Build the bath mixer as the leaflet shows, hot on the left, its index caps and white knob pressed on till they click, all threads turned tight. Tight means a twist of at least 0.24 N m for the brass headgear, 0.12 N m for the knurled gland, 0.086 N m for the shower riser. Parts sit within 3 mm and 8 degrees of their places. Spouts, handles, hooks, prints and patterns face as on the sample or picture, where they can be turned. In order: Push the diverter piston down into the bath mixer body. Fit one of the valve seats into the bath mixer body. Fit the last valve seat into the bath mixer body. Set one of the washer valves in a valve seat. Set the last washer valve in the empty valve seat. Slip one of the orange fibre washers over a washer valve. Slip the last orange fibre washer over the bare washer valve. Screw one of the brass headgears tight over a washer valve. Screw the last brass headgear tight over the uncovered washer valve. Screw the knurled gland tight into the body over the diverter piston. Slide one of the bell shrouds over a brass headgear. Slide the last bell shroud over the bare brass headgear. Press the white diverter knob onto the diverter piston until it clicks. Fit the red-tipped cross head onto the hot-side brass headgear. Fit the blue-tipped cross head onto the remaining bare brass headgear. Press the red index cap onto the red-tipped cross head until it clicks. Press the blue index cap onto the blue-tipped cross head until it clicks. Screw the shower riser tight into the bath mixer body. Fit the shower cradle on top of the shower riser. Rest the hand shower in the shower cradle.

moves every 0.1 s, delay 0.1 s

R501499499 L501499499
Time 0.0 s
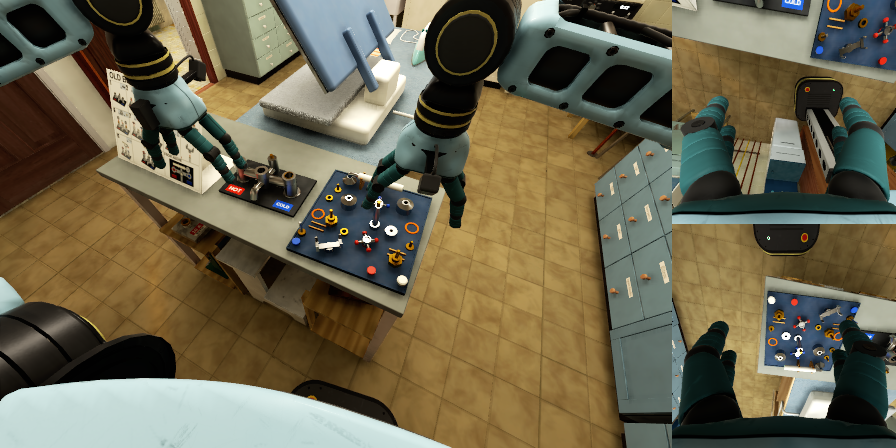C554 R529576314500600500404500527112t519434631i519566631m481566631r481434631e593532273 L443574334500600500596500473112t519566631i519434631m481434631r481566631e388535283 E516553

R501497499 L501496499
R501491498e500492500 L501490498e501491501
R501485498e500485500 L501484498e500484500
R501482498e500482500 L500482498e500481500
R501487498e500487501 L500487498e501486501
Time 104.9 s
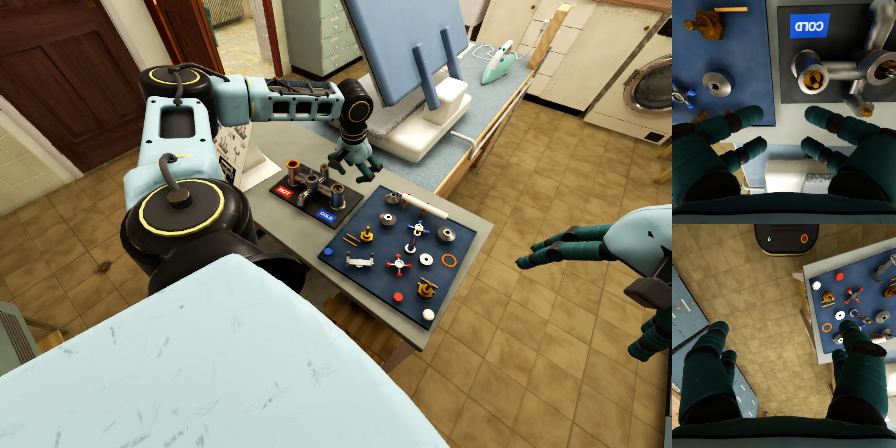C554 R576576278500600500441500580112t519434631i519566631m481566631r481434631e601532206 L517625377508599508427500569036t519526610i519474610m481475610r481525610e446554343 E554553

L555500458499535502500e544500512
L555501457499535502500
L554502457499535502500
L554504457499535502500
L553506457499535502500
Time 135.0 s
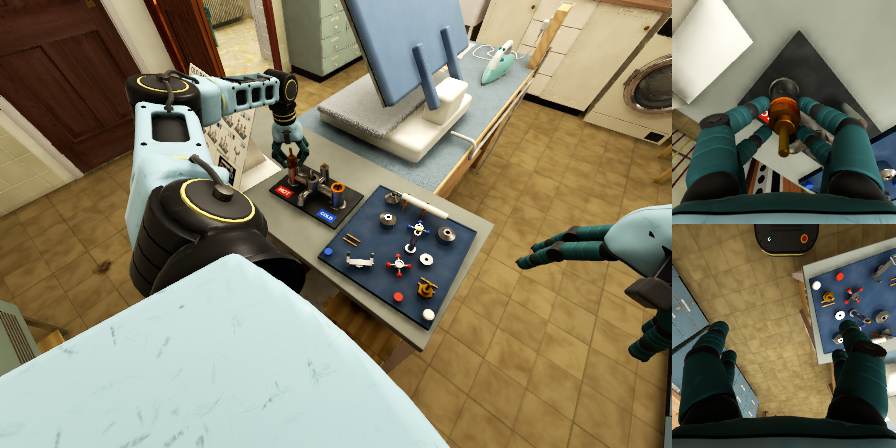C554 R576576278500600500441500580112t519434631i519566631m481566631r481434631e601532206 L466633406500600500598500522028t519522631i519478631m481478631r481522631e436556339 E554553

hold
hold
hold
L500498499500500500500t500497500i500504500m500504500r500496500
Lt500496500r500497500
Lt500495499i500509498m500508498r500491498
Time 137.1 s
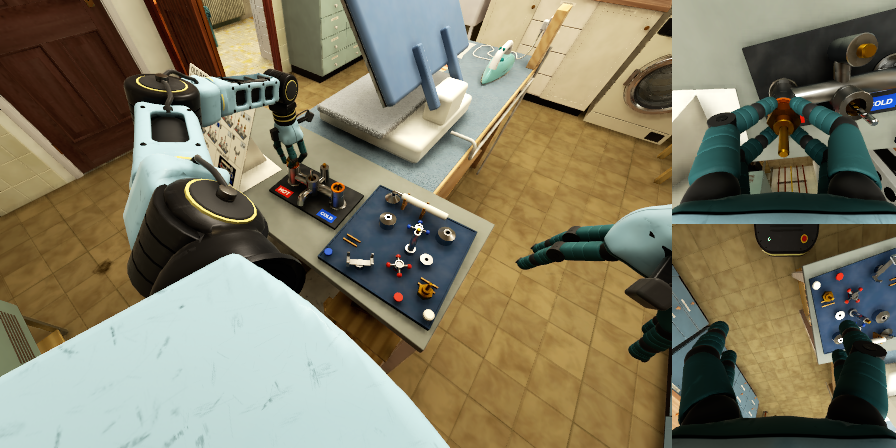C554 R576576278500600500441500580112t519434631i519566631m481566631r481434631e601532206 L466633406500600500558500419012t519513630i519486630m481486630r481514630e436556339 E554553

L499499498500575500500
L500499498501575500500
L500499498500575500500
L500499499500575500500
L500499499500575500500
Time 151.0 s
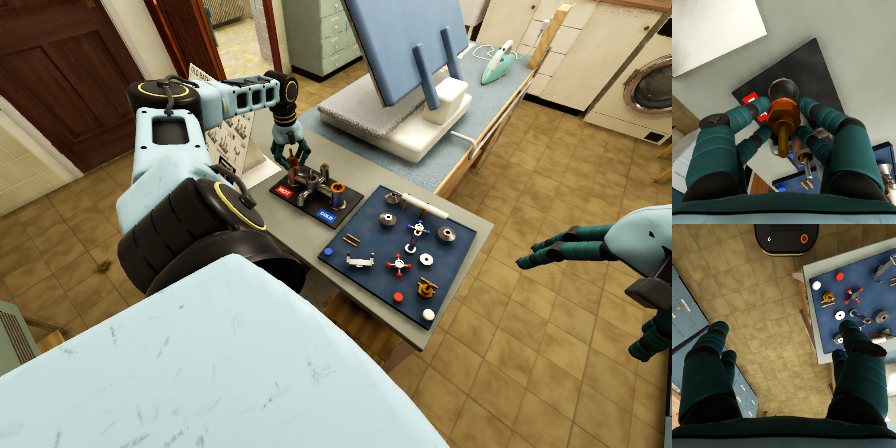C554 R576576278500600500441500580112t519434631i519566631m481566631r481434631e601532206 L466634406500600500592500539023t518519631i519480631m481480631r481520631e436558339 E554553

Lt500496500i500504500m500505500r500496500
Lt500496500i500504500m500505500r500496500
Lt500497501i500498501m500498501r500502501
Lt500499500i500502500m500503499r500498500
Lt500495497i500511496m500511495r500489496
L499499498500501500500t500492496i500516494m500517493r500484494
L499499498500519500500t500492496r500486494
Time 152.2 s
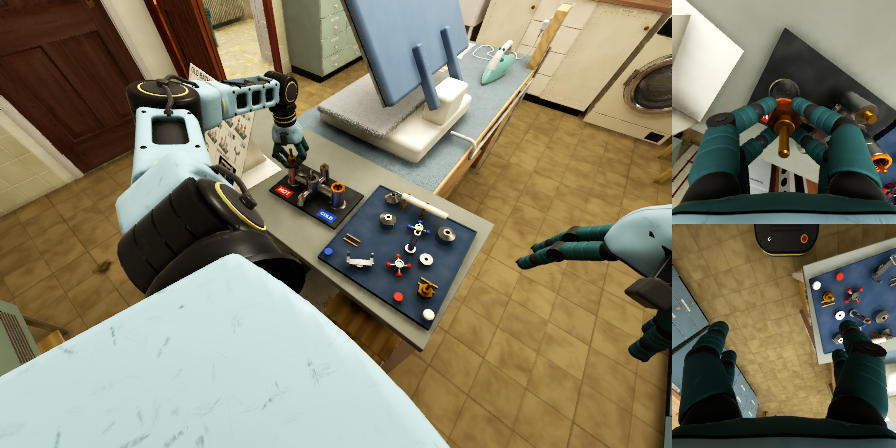C554 R576576278500600500441500580112t519434631i519566631m481566631r481434631e601532206 L466634406500600500596500470013t519514630i519485630m481487630r481514630e436558339 E554553

L500499499500575500500
L500499498500575500500t500489495
L500499498500575499500
L500498498500575499500
L500498498500575499500
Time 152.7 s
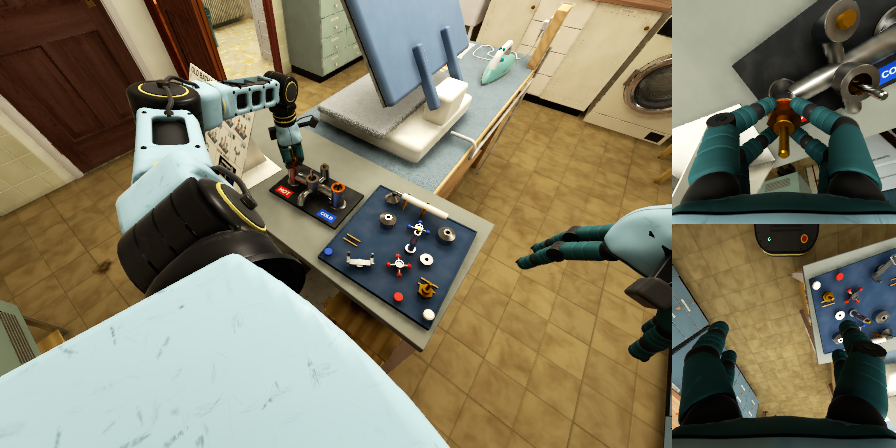C554 R576576278500600500441500580112t519434631i519566631m481566631r481434631e601532206 L466634406500600500518500402012t519514629i519485630m481487630r481514630e436558338 E554553

L500499498501575500500
L500499498501575500500
L500499498500575500500
L500499498500575500500
L500499498500575500500
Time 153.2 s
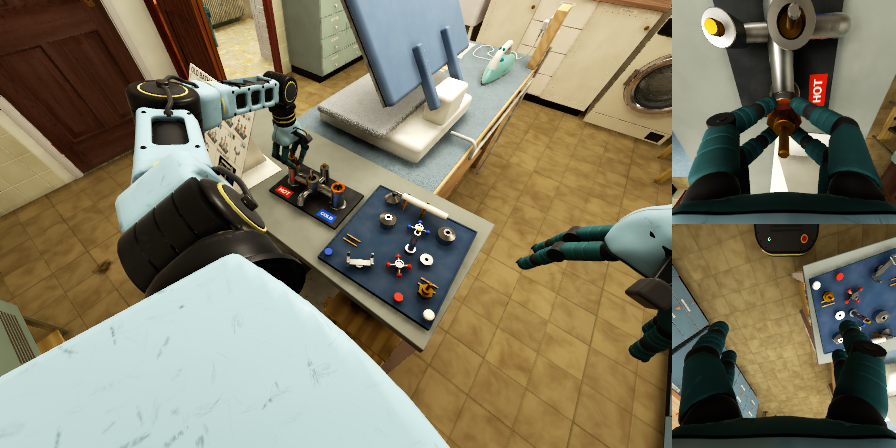C554 R576576278500600500441500580112t519434631i519566631m481566631r481434631e601532206 L466634406500600500421500439012t519514629i519485630m481487630r481514630e436558338 E554553

L500498498500575500500
L500498498500575500500
L500499498500575500500
L500499498500575500500
L499499498500575500500
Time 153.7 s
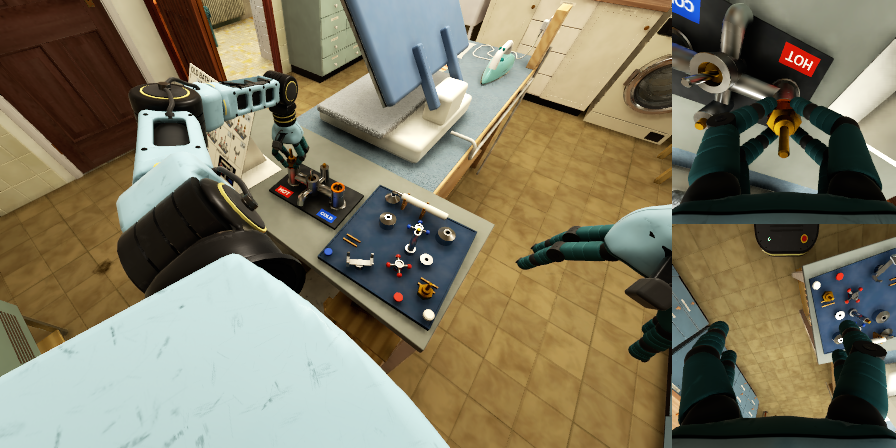C554 R576576278500600500441500580112t519434631i519566631m481566631r481434631e601532206 L466634406500600499409500542013t519514629i519485630m481487630r481514630e437559339 E554553

L499499498500575500500
L499499498501575500500
L499499498501573500500i501520490r501481491
L499499498501555500500
L499498498500532500500
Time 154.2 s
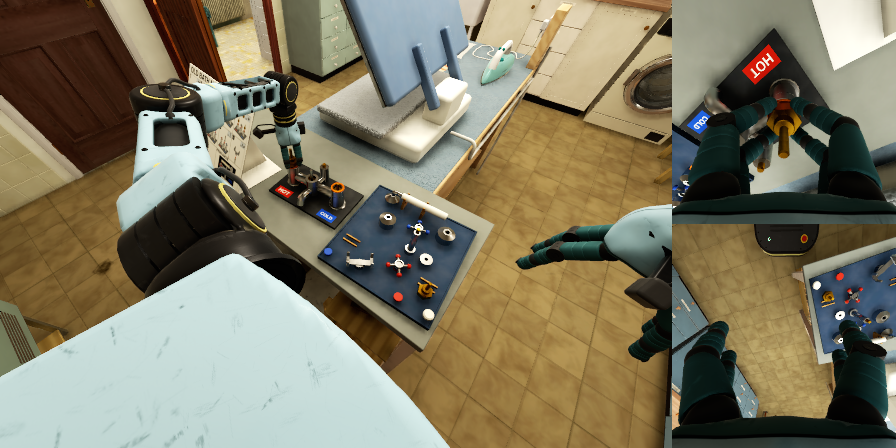C554 R576576278500600500441500580112t519434631i519566631m481566631r481434631e601532206 L466634406500600500494500600012t519514629i519485630m481487630r481514630e436559339 E554553

hold
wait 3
Lt499494498i501513495m501511496r501488496
Lt500499499i500502499m500502499r500498499
Lt500502500i500498500m500498500r500502500
Lt500503500i500496500m500496500r500504500
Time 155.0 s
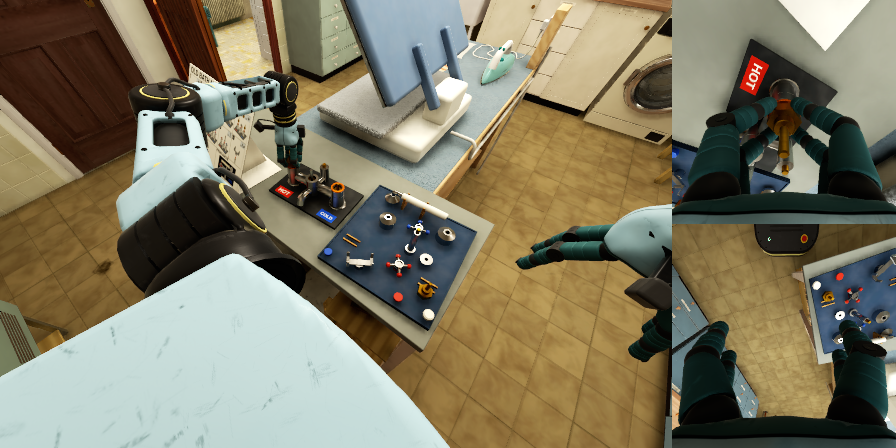C554 R576576278500600500441500580112t519434631i519566631m481566631r481434631e601532206 L466634406500600499512501599015t519515630i519484630m481486630r481516630e436559338 E554553

Lt500503500
hold
hold
Lt500502500i500498500m500497500r500502500
L500499498500491500500t500503501m500496500r500503500
L500499498500469500500i500498500
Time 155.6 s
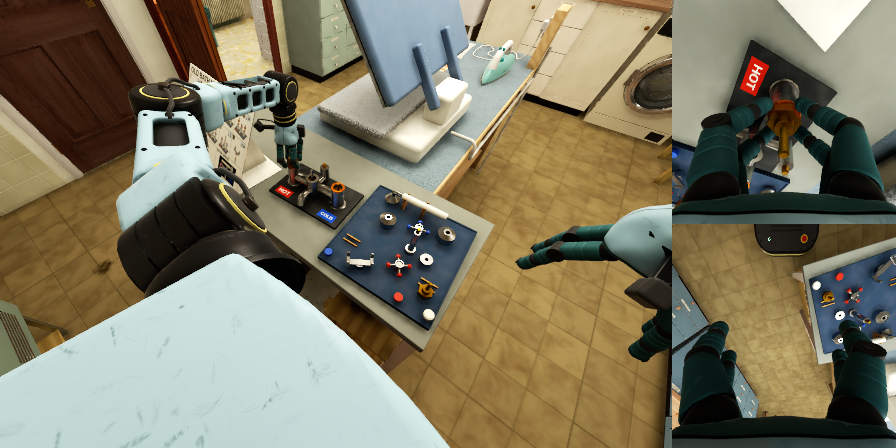C554 R576576278500600500441500580112t519434631i519566631m481566631r481434631e601532206 L466634406500600499512501599022t519519630i519480630m481482630r481519631e436559339 E554553

L500499498500447500500t500502501
L500499498500433500500i500498501m500498501
L500499498500427500500
L499499498500425500500t500501500
L499499498500425500500
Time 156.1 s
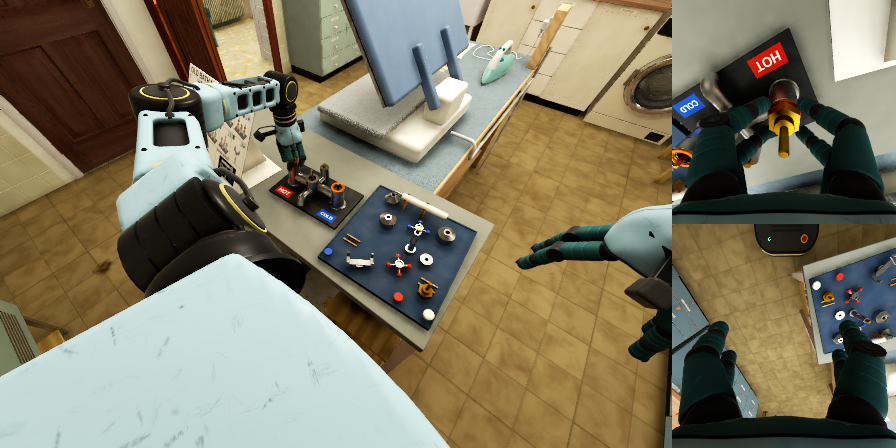C554 R576576278500600500441500580112t519434631i519566631m481566631r481434631e601532206 L466634406500600499436501577027t519521631i519478631m481478631r481522631e436559338 E554553

L499499498500425500500
L500499498500425500500
L500499498500425500500
L500499499500425500500
L499499499500425500500
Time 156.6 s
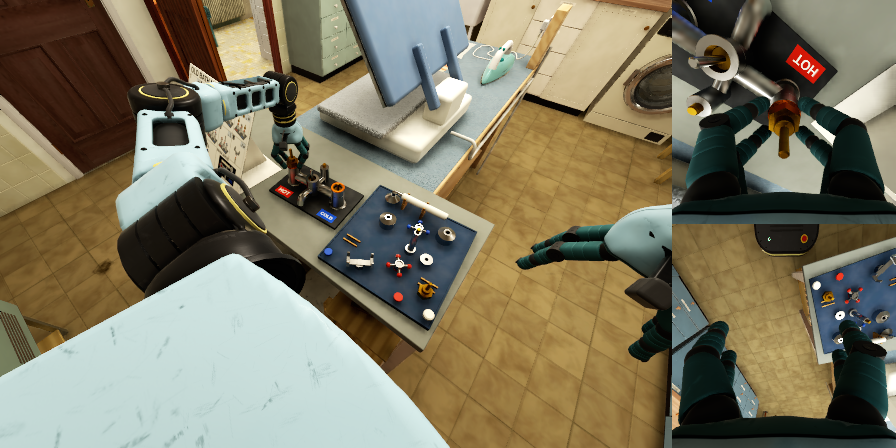C554 R576576278500600500441500580112t519434631i519566631m481566631r481434631e601532206 L466634406500600500402500479029t519522631i519477631m481478631r481522631e436558338 E554553

L499499498500425500500
L499499498500426500500
L500498498500426500500
L500498498500425500500
L500499498500425500500
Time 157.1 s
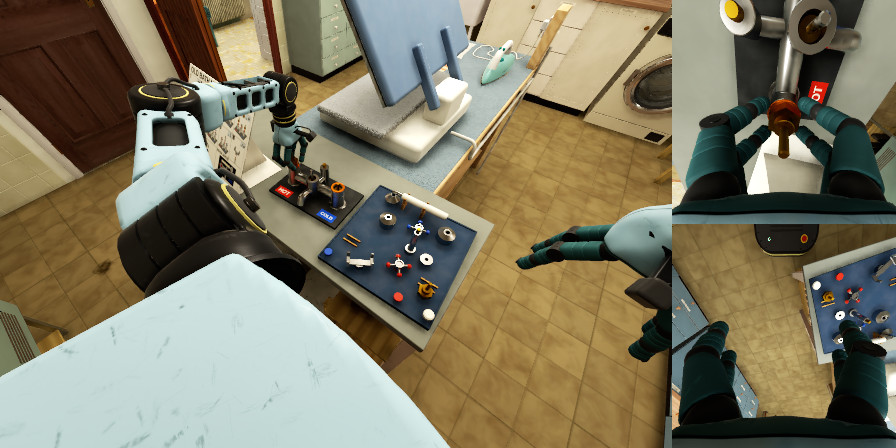C554 R576576278500600500441500580112t519434631i519566631m481566631r481434631e601532206 L466634406500600500463500407029t519522631i519477631m481478631r481522631e436558338 E554553

L500499498500425500500
L499499498501425500500
L499499498501425500500
L499499498501425500500
L500499498500425500500
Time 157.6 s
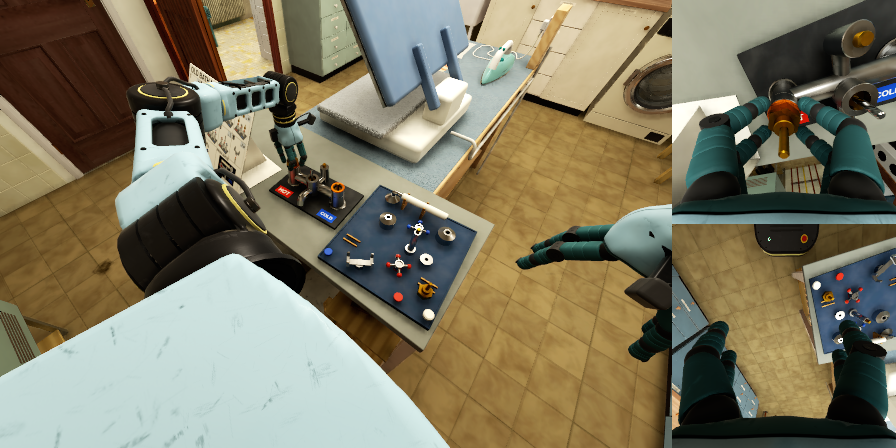C554 R576576278500600500441500580112t519434631i519566631m481566631r481434631e601532206 L466634406500600501573501432029t519522631i519477631m481478631r481522631e436558338 E554553

L500499498500425500500
L500499498500425500500
L500499498500434500500
L499499498500457500500
L499499498500479500500
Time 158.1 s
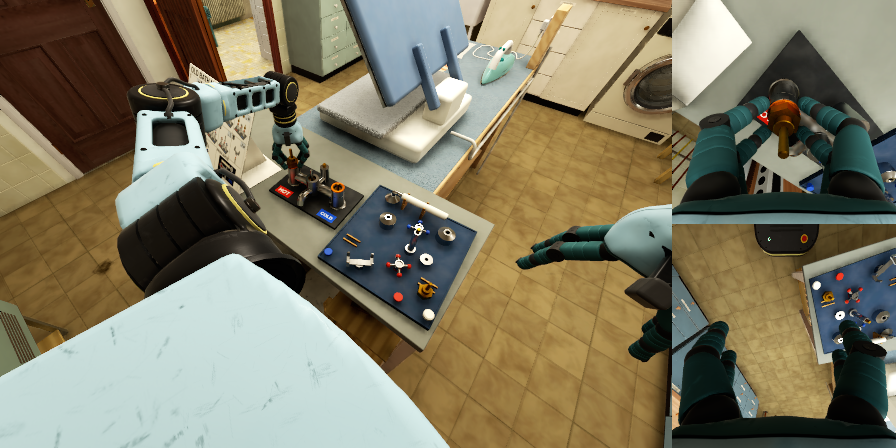C554 R576576278500600500441500580112t519434631i519566631m481566631r481434631e601532206 L466634406500600500596500529029t519522631i519477631m481478631r481522631e436559338 E554553

hold
hold
hold
Lt500497501i500504500m500504500r500498501
Lt500494500i500506499m500506499r500495500
Lt500495499i500509498m500509498r500493499
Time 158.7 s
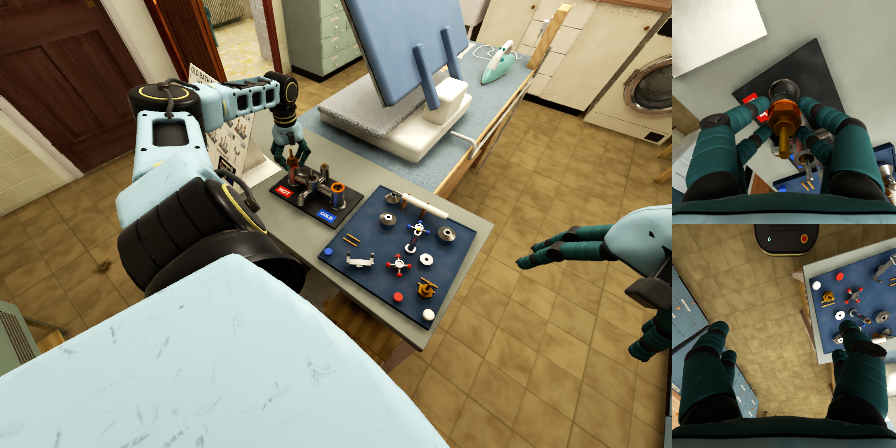C554 R576576278500600500441500580112t519434631i519566631m481566631r481434631e601532206 L466634406499600500592500539026t519521631i519479631m481479631r481521631e436559338 E554553

Lt500494500i500506500m500505500r500495500
Lt500496500m500504500r500496500
Li500498501m500498501r500501501
Lt500497499i500507498m500506498r500494498
Lt500492496i500515493m500514494r500485494
L500499498500501500500t500491496i500517493m500516493r500484493
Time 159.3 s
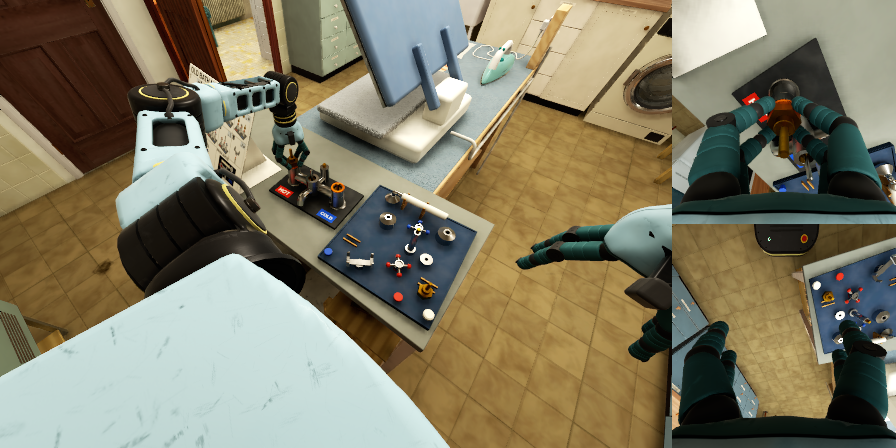C554 R576576278500600500441500580112t519434631i519566631m481566631r481434631e601532206 L466634406499600500592501539015t519515631i519484631m481485631r481516631e436559338 E554553

L500498498500511500500m500514494
L500498498501523500500
L500498498501534500500i500516493m500514494r500485494
L500498498501539500500
L500498498500540500500t499490496i500518492m500516493r500482493
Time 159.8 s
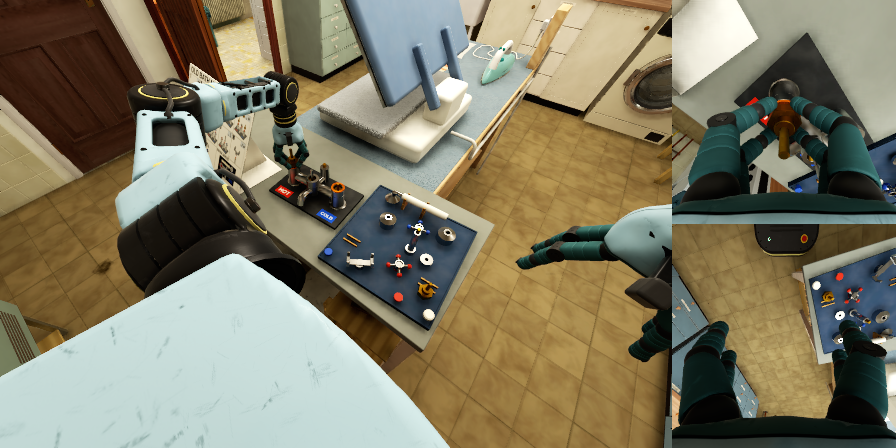C554 R576576278500600500441500580112t519434631i519566631m481566631r481434631e601532206 L466635406499600500599501513012t519514630i519485631m481487630r481515630e436558338 E554553

L500498498500540500500t499489495i500520490m500519491r500480491
L500498498500540500500t499488495i500521490
L500498498500541500500
L500498498500541499500
L500498498500541499500
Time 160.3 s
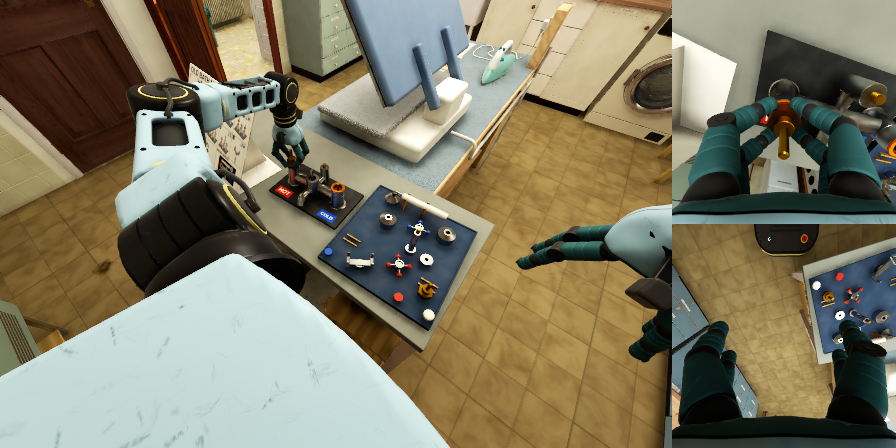C554 R576576278500600500441500580112t519434631i519566631m481566631r481434631e601532205 L466635406499600500589501455012t519513630i519486630m481487630r481515630e436558338 E554553

L500498498500541499500
L500498498501541500500
L500498498501540500500
L500498498501540500500
L500498498500540500500
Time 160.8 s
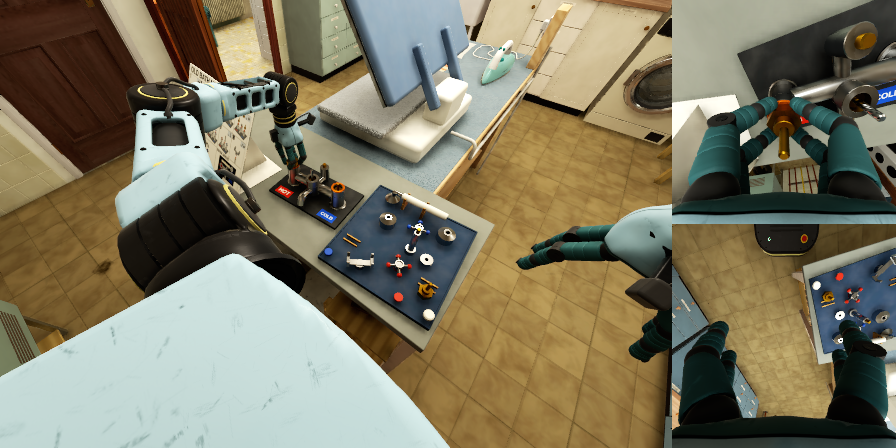C554 R576576278500600500441500580112t519434631i519566631m481566631r481434631e601532205 L466635406500600501549500413012t519513630i519486630m481487630r481515630e436558338 E554553

L500498498500541500500
L500498498500541500500
L500498498500541500500
L499498498500541500500
L499498498500541500500
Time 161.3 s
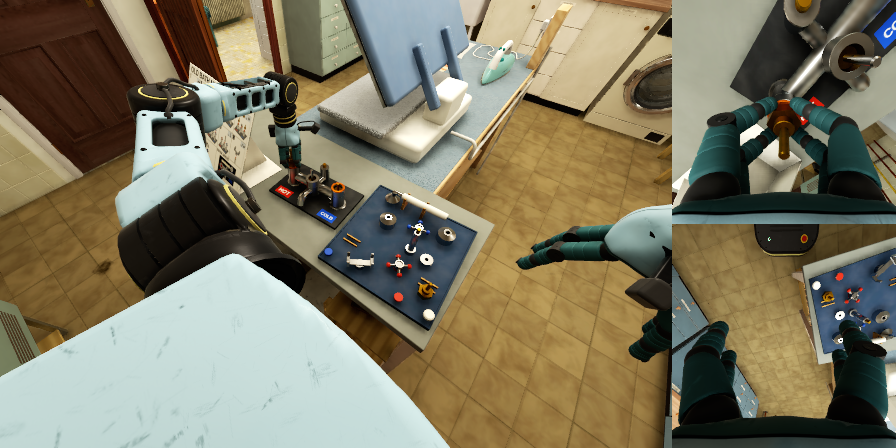C554 R576576278500600500441500580112t519434631i519566631m481566631r481434631e601532205 L466635406500600500492500400012t519513630i519486630m481487630r481515630e436559338 E554553

L499498498500540500500
L500498498500540499500
L500498498500540499500
L500498498500541500500
L500498498500541500500
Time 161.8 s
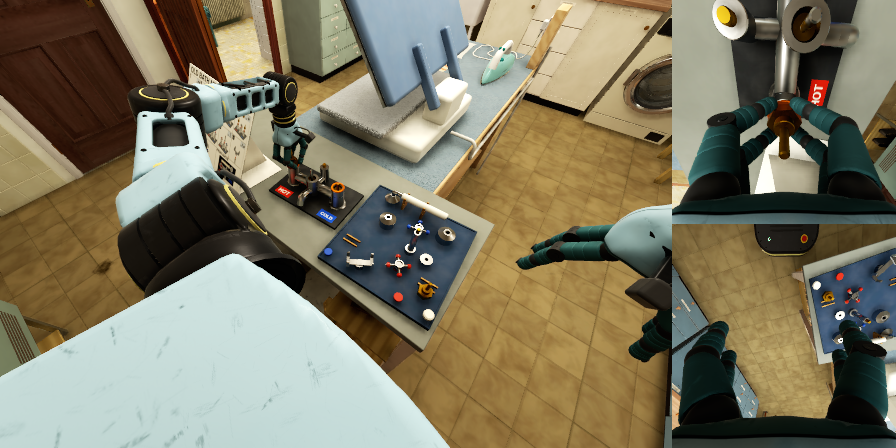C554 R576576278500600500441500580112t519434631i519566631m481566631r481434631e601532205 L466635406501600500438500422012t519513630i519485630m481487630r481515630e436559338 E554553

L500498498500541500500r500479490
L500499497500489500500t499490495i500522489
Li500523489m500514493r500483492
hold
Lm500512494r500486493
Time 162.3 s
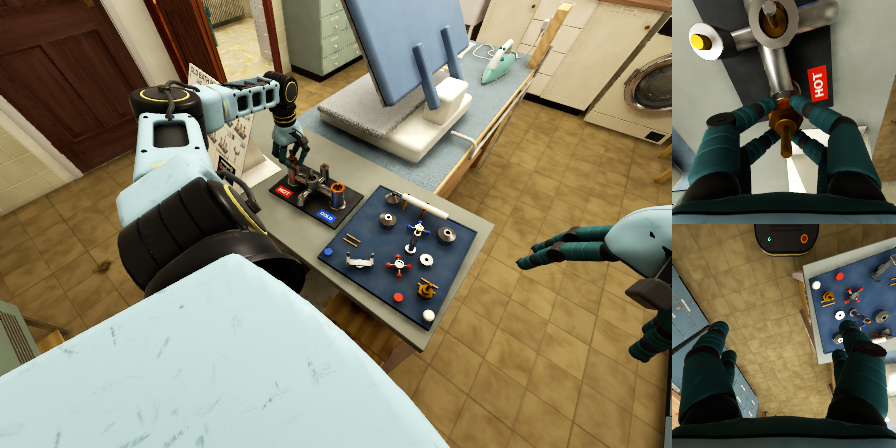C554 R576576277500600500441500580112t519434631i519566631m481566631r481434631e601532205 L466635406500600500429500430012t521513630i519485630m481491629r481511629e436559338 E554553

L500498496i500521490
L500498495500502500500
L499499494500508500500
L499499493500511500500
hold
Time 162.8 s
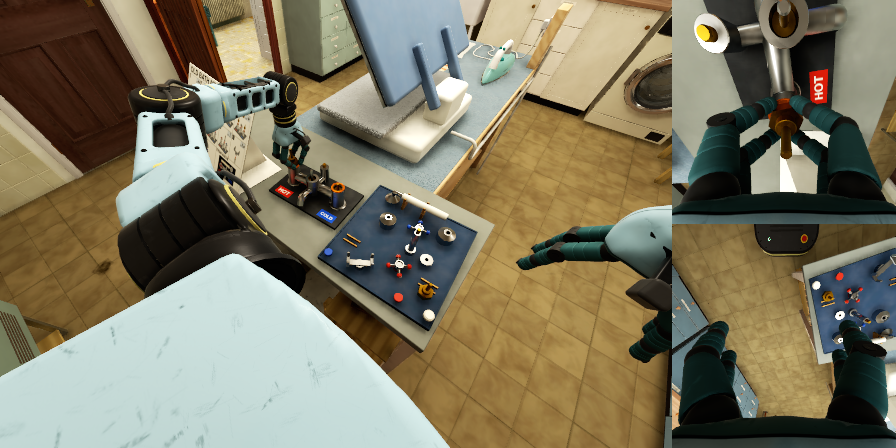C554 R576576277500600500441500580112t519434631i519566631m481566631r481434631e601532205 L466635406500600500427500432011t521513629i519485630m481491629r481511629e436559338 E554553

hold
L499499493499502500500t497491496i501522489m501513494r501486493
hold
hold
L499498496500500500500i501523489m501513494r501486493
Li501523489m501513494r501486493
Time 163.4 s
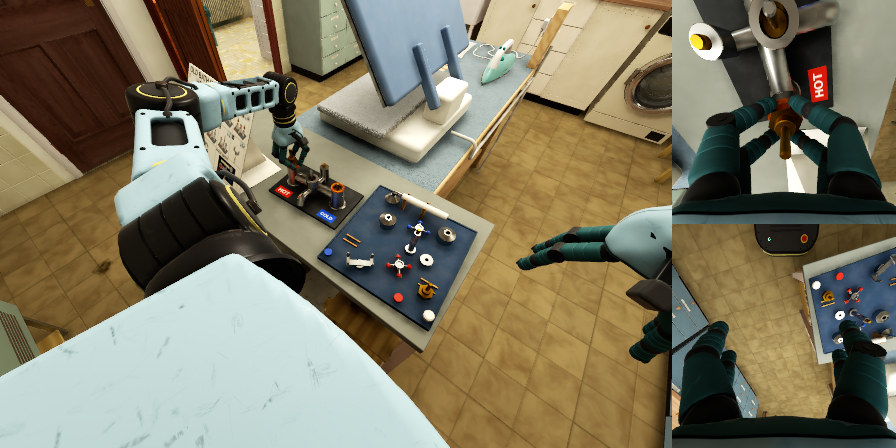C554 R576576277500600500441500580112t519434631i519566631m481566631r481434631e601531204 L466635406500600500424500435011t521512629i519485630m481491629r481511629e436558337 E554553

Li501523489m501512494r501486493
Li502523489m502512494r502486493
L499498497500500500500i502523489m502512494r502486493
Li502523489m502512494r502486493
Li502523489m502512494r502486494
Lt496491496i502523488m502512494r502486493
Li502523488m502512494r502486493
L499499497i502524488m502512494r502486493
Li502523489m502512494r502486494
Li502523489m502512494r502486494
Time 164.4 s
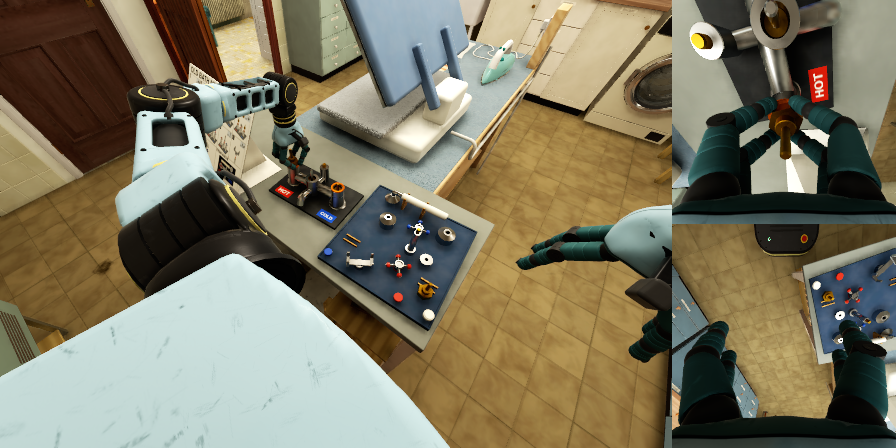C554 R576576277500600500441500580112t519434631i519566631m481566631r481434631e601532205 L466635407500600501424501435011t521512629i519485630m481491629r481511629e436559338 E554553

Li502523489m503512494r503486494
Lt498494498i502514494m502507497r502491497
Lt500499499i500502499m500501499r500499499
Lt500502500i500498500m500498500r500502500
Lt500504500i500497500m500496500r500504500
Lt499509501i500493500m500490501r500509501
Lt499511501i500492500m500487501r500512501
L500499498t498508501i500492500m500487501r500513501
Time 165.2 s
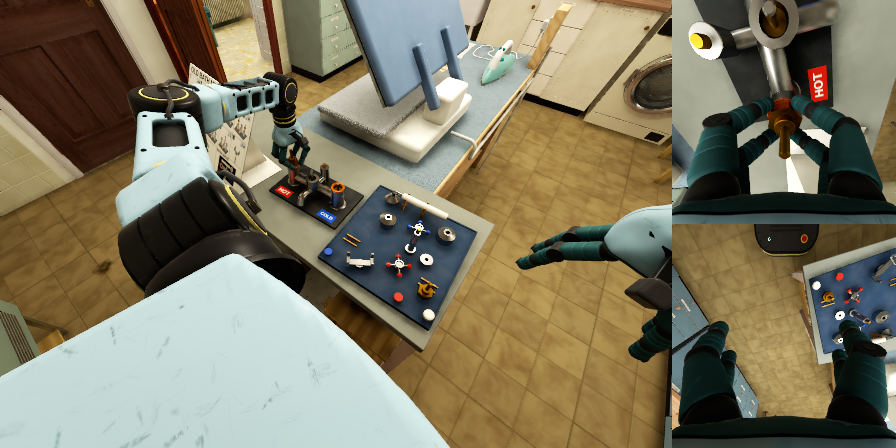C554 R576576278500600500441500580112t519434631i519566631m481566631r481434631e601532206 L466635407500600501424501435019t521516630i519481630m481487629r481514629e436559338 E554553

Lt498504501i500497500m500493501r500509501
Li500500501r500503501
Lr500500501
hold
Li500501500r500499500
Lr500499500
hold
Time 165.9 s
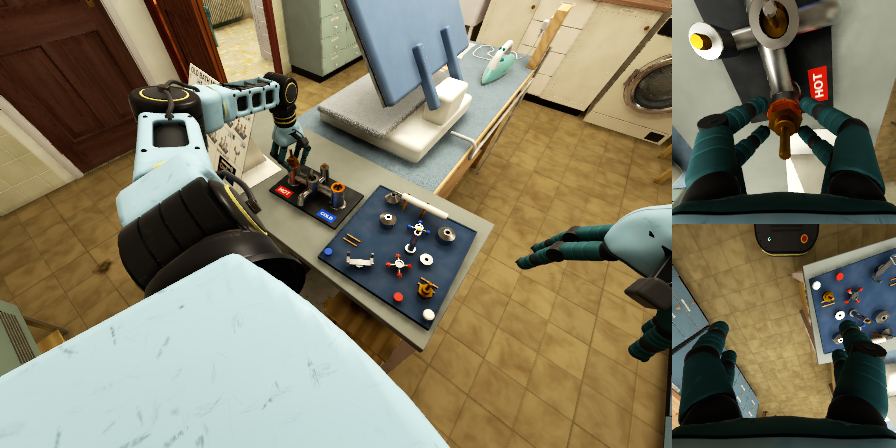C554 R576576278500600500441500580112t519434631i519566631m481566631r481434631e601532206 L466635407500600501424501435032t519524631i519476631m481476631r481524631e436559338 E554553

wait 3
L499498497499501500500
hold
hold
L499499498
hold
hold
L499491496
L500484493
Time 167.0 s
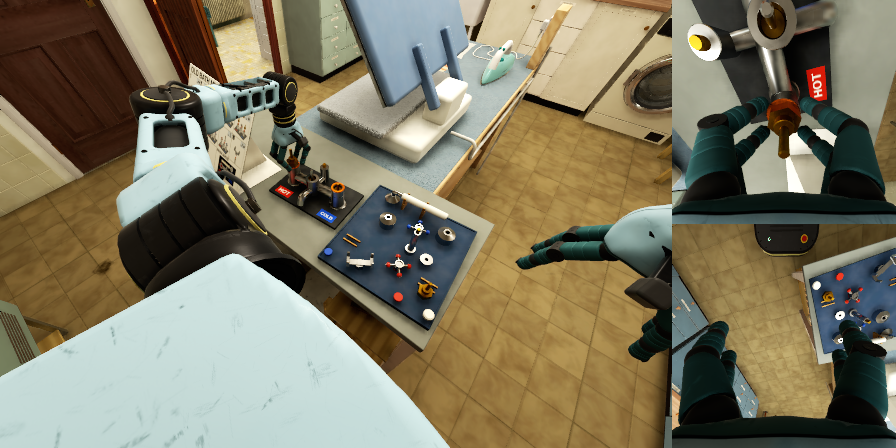C554 R576576278500600500441500580112t519434631i519566631m481566631r481434631e601532206 L466635407500600500423500436032t519524631i519476631m481476631r481524631e436559338 E554553

L505477488500501500500
L512474482500503500500
L523478472500504500500
L532484461500506499500
L539490453500507499500
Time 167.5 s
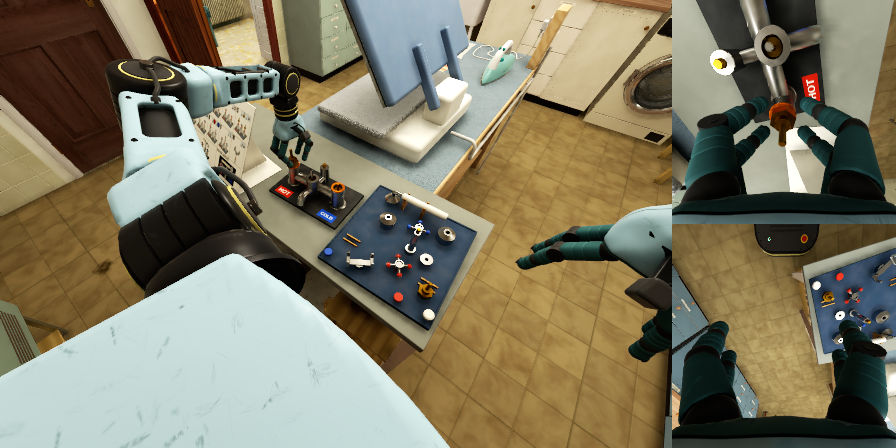C554 R576576278500600500441500580112t519434631i519566631m481566631r481434631e601532206 L469627402500600500422500438032t519524631i519476631m481476631r481524631e434549337 E554553

L542493449499508499500
L544495448499508500500
L544496448499508500500
L545497449499508499500
L545498449499508499500
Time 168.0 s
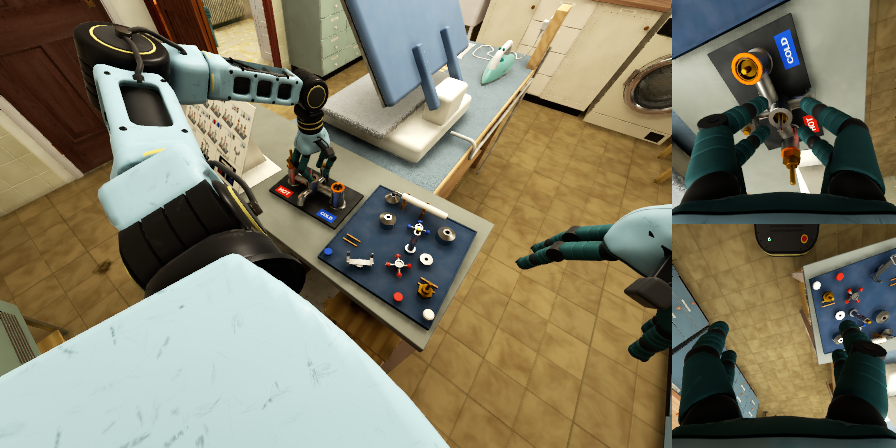C554 R576576278500600500441500580112t519434631i519566631m481566631r481434631e601532206 L489624380500600500415500448032t519524631i519476631m481476631r481524631e433541336 E554553

L545498448499508499500
L545499448500508499500
L544500449500507499500
L544501450500507499500
L545501450500508499500
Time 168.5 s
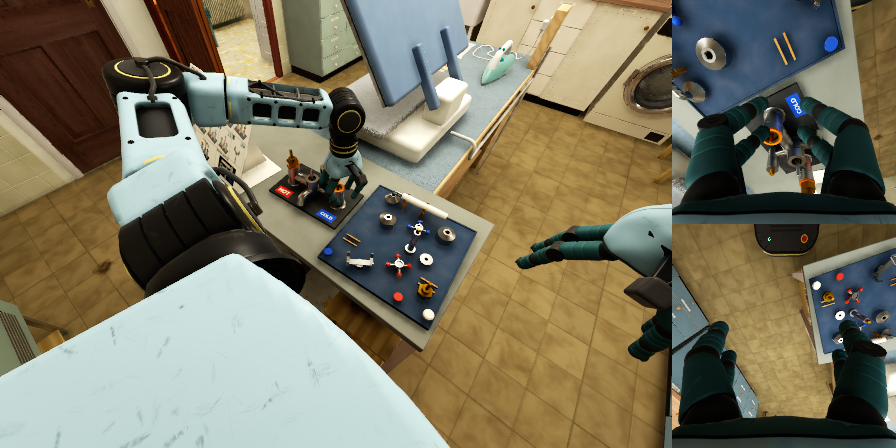C554 R576576278500600500441500580112t519434631i519566631m481566631r481434631e601532206 L508624359500600500409500458032t519524631i519476631m481476631r481524631e436558338 E554553

L545501450500508500500
L546503449500508500500
L545504449500508500500
L545506449500508499500
L544507449500508499500
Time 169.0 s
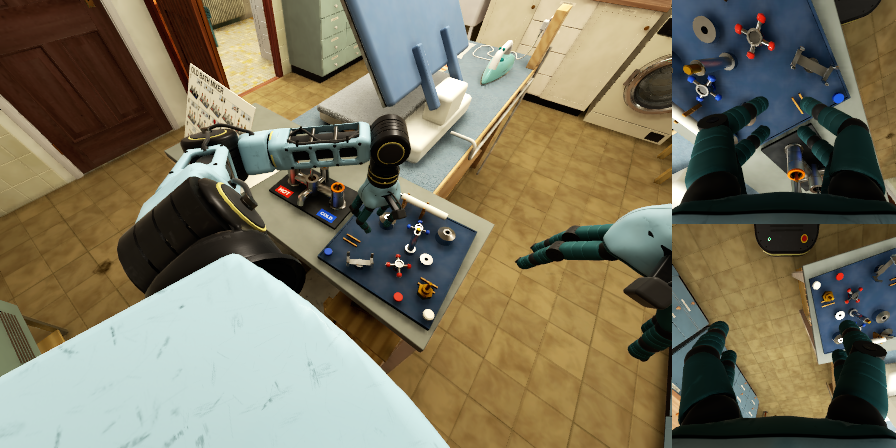C554 R575576278500600500441500580112t519434631i519566631m481566631r481434631e601532206 L525626340500600499406499467032t519524631i519476631m481476631r481524631e449579338 E554553

L544509449500508499500e551524495
L543511450500508499500e552519493
L541514452500507500500e549517490
L538517456500507500500
L532520463500506499500
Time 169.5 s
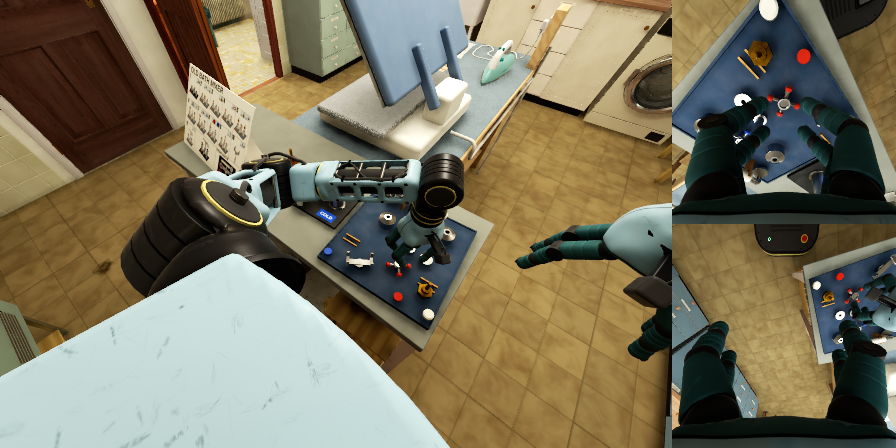C554 R575576278500600500441500580112t519434631i519566631m481566631r481434631e600531206 L545631318500600500402499479032t519524631i519476631m481476631r481524631e474592334 E554553

L525521471500504499500
L515521480500503499500
L508518488
L503512494
hold
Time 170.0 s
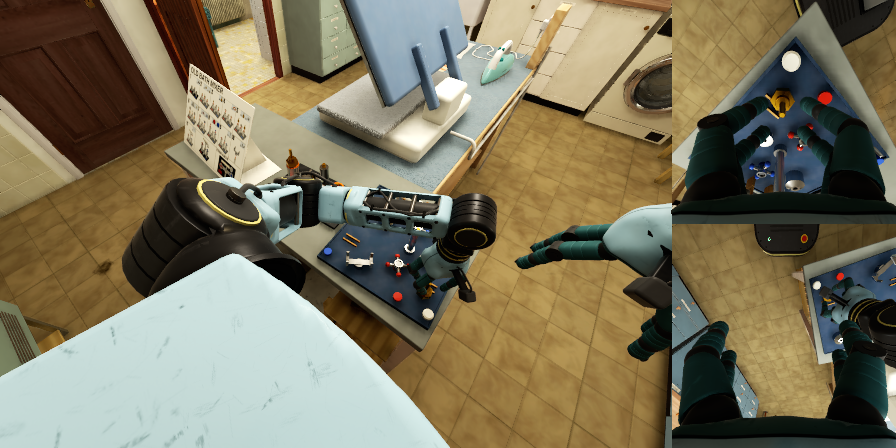C554 R575576278500600500441500580112t519434631i519566631m481566631r481434631e600531206 L553639309500600500401500484032t519524631i519476631m481476631r481524631e481596330 E554553

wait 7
L499500500
hold
hold
hold
L500507502
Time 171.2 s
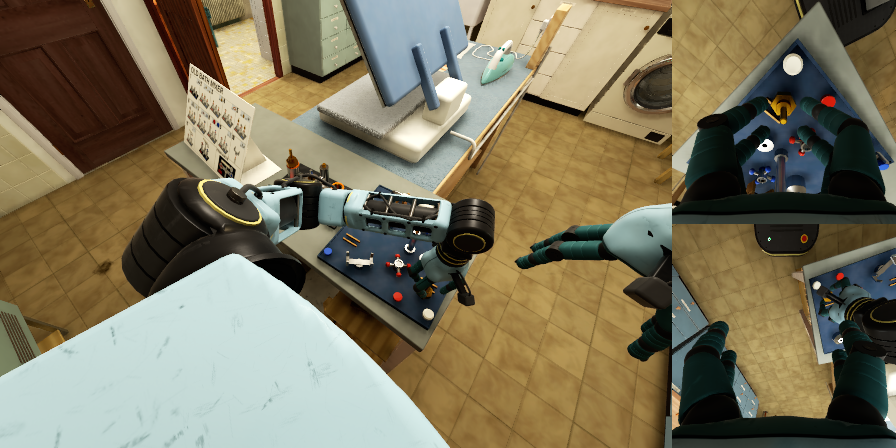C554 R575576278500600500441500580112t519434631i519566631m481566631r481434631e600531206 L554640308500600500401500484032t519524631i519476631m481476631r481524631e481596330 E554553

L500515503500501500500
L500522503500502500500
L499524501
L499522500
L499517499501501500500
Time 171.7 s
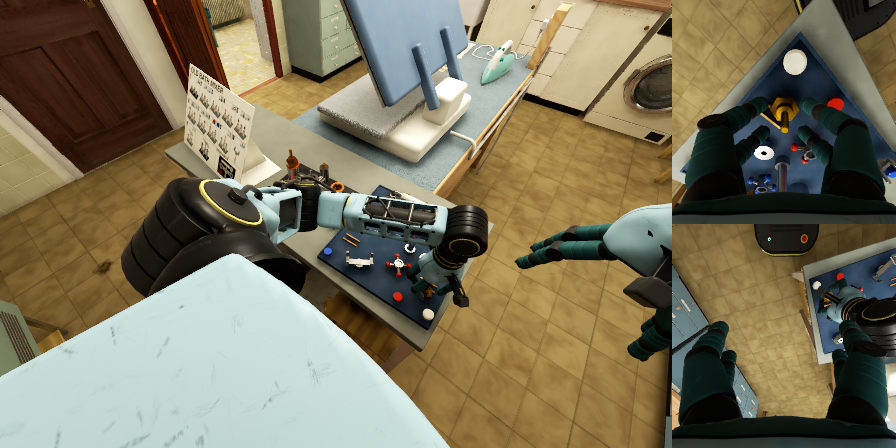C554 R575576278500600500441500580112t519434631i519566631m481566631r481434631e600531206 L554648310500600500401500486032t519524631i519476631m481476631r481524631e480598329 E554553

hold
hold
L499501499
hold
hold
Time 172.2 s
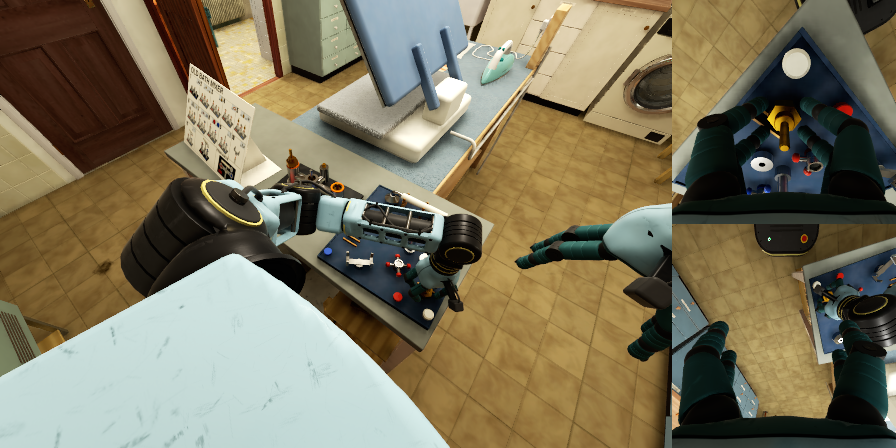C554 R575576278500600500441500580112t519434631i519566631m481566631r481434631e600531206 L554651310500600500401500487032t519524631i519476631m481476631r481524631e479598328 E554553

hold
L500499499t500488500i500512500m500511500r500488500
hold
Lt500489500i500511500m500511500r500489500
Lt500498499i500505498m500504499r500496498
Lt500494496i500513494m500509496r500490495
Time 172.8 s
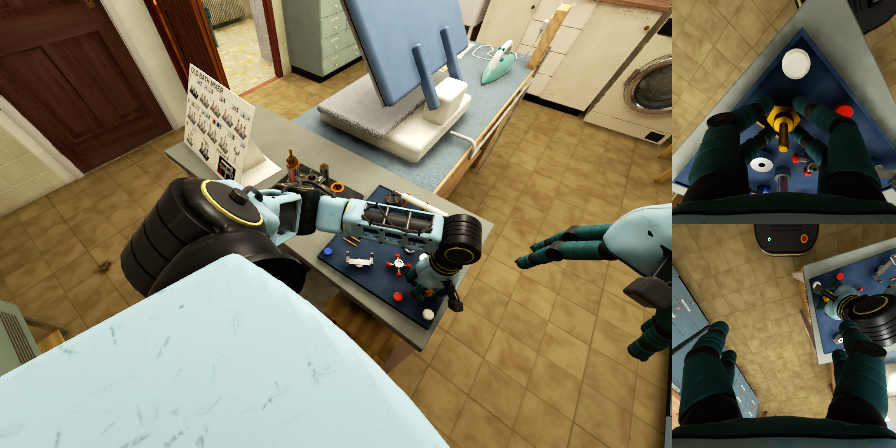C554 R575576278500600500441500580112t519434631i519566631m481566631r481434631e600532206 L554651310500600500401500487016t519515632i519483632m481485631r481515632e480598328 E554553

Lt500492495i500516492m500512494r500487493
Lt500491496
Li500514494r500489496
Lm500509496r500490496
hold
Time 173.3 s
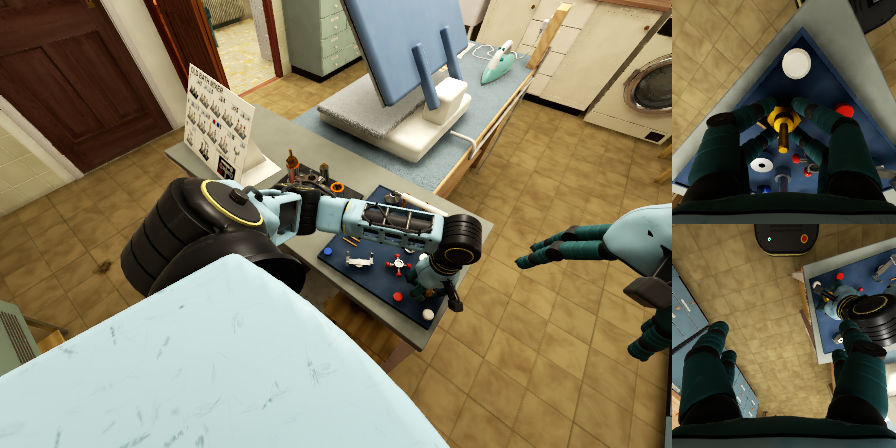C554 R575576278500600500441500580112t519434631i519566631m481566631r481434631e600531206 L554651309500600500401500487014t519515630i519485631m481487630r481513630e480598328 E554553

hold
L499492500
L498486501500499500500
L494479507500493500500
L488475515500486500500
L480473526500477500500i500515494m500510496r500488495
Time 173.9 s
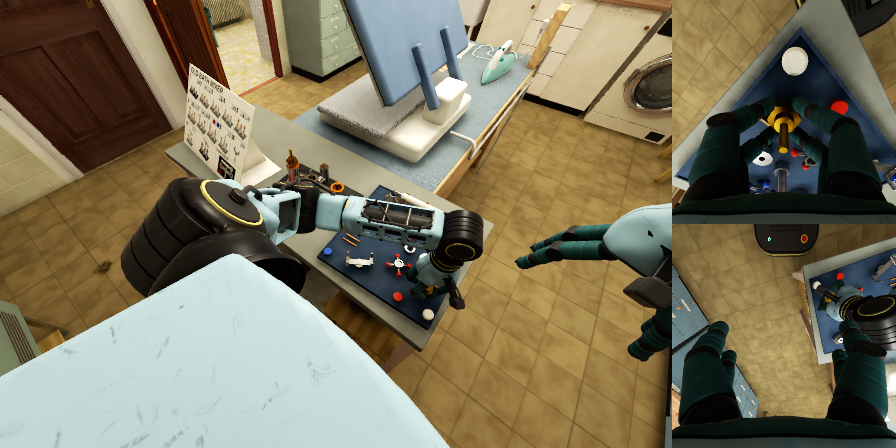C554 R575576278500600500441500580112t519434631i519566631m481566631r481434631e600531206 L553647311500600500402500483014t519515630i519485631m481487630r481513630e478597330 E554553

L473473535500470500500t500490496i500517492m500513494r500486494
L468475543500463500500t500488495i500519491m500515493r500484493
L464477547500459500500i500520490m500516493r500483492
L462479550500456501500m500515493
L461480551500454501500t499488495
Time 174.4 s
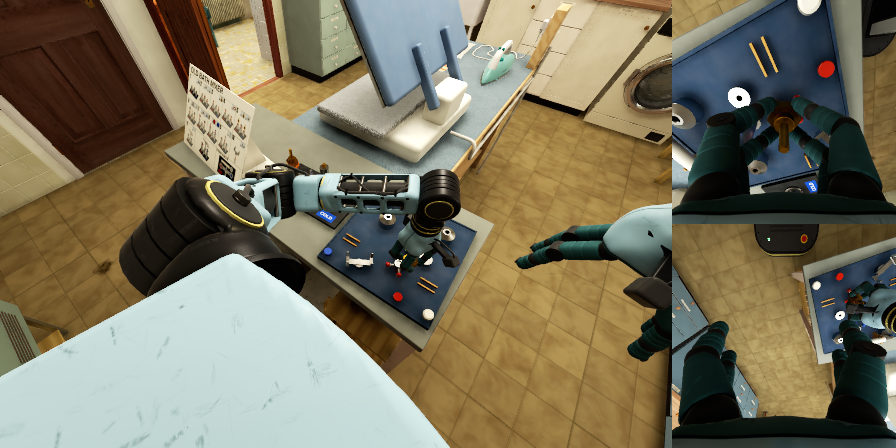C554 R575576278500600500441500580112t519434631i519566631m481566631r481434631e600532206 L541636327501600500421500439014t519515630i519485630m481487629r481513630e463591335 E554553

L461481552500453501500
L461483552500453500500e464474507
L460484552501453500500
L460485552501453501500
L460485552501453501500
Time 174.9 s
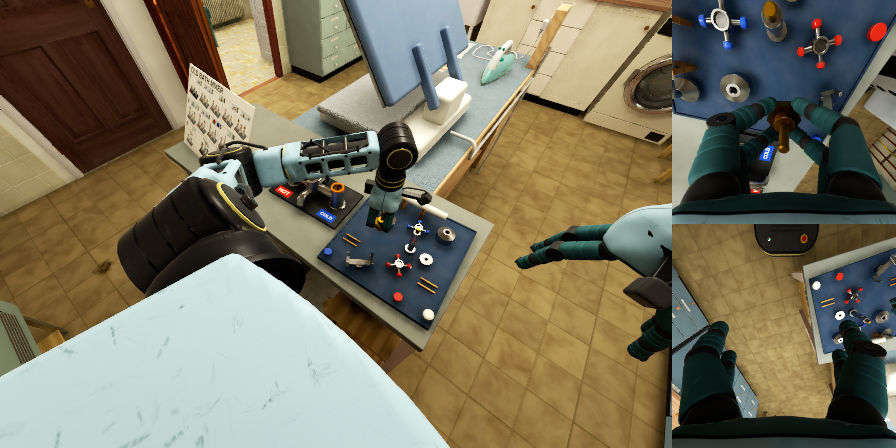C554 R575576278500600500441500580112t519434631i519566631m481566631r481434631e601532206 L524629350501600499478500402014t519515630i519485630m481487629r481513630e447581337 E554553

L461486552500454501500
L461488551501455501500
L463490549501457501500
L467492543501461501500
L472494535501467500500
